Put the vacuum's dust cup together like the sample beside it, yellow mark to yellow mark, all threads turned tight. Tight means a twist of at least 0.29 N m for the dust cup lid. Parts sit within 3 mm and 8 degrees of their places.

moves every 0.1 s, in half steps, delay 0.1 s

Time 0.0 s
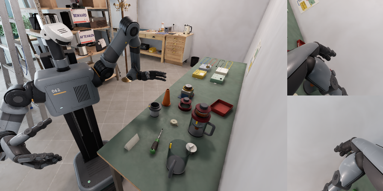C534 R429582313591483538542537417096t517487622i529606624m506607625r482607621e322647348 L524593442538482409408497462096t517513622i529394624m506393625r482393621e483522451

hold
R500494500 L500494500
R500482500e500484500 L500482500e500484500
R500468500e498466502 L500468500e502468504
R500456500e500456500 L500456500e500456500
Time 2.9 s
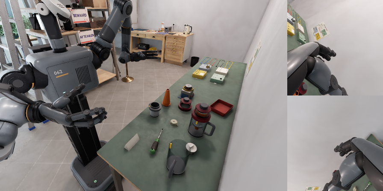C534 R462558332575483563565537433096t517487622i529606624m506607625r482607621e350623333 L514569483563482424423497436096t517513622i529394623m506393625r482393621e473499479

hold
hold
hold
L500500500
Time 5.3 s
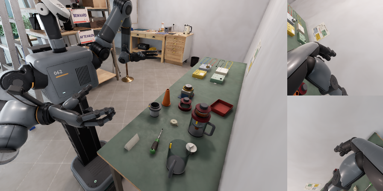C534 R471561333571484568569535437096t517487622i529606623m506607625r487540567e358623332 L514569482563482424423497437096t517513622i529394623m506393625r482393621e473499479

R602524553489480502500e591496496
R613526580483474503500e603488496
R623530610476468505500e614478500
R627538642468466506500e621468508
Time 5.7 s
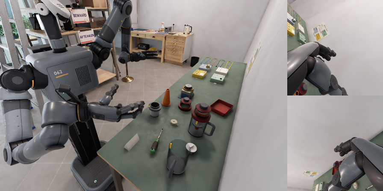C534 R495567351556495583580530448096t517487622i529606623m506607625r487540567e381621331 L514569482563483424423497437096t517513622i529394623m506393625r482393621e473499479

R618546673460462506500e624458515
R604558696450458506500e622448522
R585572707442456505500e620436530
R563586706434456503500e611428538
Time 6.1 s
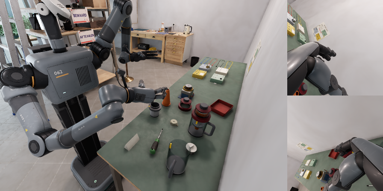C534 R517581392527529592593518467096t517487622i529606623m506607625r487540567e408610336 L514569482563483424423497437096t517513622i529394623m506393625r482393621e473499479

R539602691429458500500e601424547
R520612665425460497500e587424554
R509616630422462494500e574424558
R504614591424466493500e560428557
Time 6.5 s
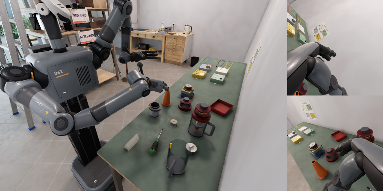C534 R523606428501575566599506491096t517487622i529606623m506607625r487540567e427593348 L514569482563482424423497436096t517513622i529394623m506393625r482393621e473498479

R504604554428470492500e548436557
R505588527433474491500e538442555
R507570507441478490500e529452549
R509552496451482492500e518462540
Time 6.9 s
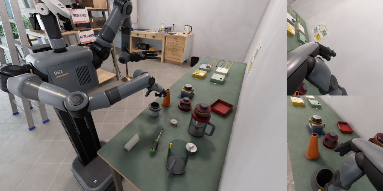C534 R524627434497598521599500511096t517487622i529606623m506607625r487540567e436581360 L514569482563482424423497437096t517513622i529394623m506393625r482393621e473499479

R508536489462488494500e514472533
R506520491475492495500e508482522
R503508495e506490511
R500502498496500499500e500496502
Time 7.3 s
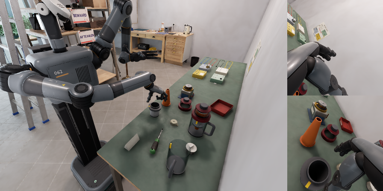C534 R526632431500600500598500518096t517487622i529606623m506607625r487540567e438576365 L514569482563482424423497437096t517513622i529394623m506393625r482393621e473498479

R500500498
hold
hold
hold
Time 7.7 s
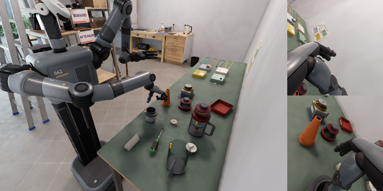C534 R526632431500600500598500517096t517487622i529606623m506607625r487540567e438576365 L514569482563482424423497437096t517513622i529394623m506393625r482393621e473499479

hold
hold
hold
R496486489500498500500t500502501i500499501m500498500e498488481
